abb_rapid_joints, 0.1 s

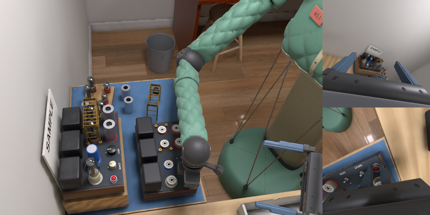R joints 48 7 -62 88 -134 104 93, 732 158 69, -1 0 -100, 49 87 0, 19. L joints -32 99 30 123 6 4 -68, 736 369 518, 74 -66 -12, -58 -71 40, 110. Torso joints 783. Base. Camera 1064 509 1061, -31 -54 -78, -89 45 4
T_ROB_R: MoveAbsJ [48.4,7.3,-62.4,87.7,-133.6,103.6,93.4], vmax, fine, tool0;
T_ROB_R: g_MoveTo 18.8;
T_ROB_L: MoveAbsJ [-32.4,99.2,29.9,123.0,6.5,4.4,-68.5], vmax, fine, tool0;
T_ROB_L: g_MoveTo 110.0;
Set_torso [783.4];
Set_base [0.0,0.0,0.0];

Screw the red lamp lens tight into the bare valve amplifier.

T_ROB_R: MoveAbsJ [44.8,5.2,-57.4,87.7,-138.7,106.8,119.9], vmax, fine, tool0;
T_ROB_R: g_MoveTo 13.2;
T_ROB_L: MoveAbsJ [-32.6,99.2,30.0,123.0,6.5,4.3,-68.6], vmax, fine, tool0;
Set_base [-0.1,0.0,0.0];
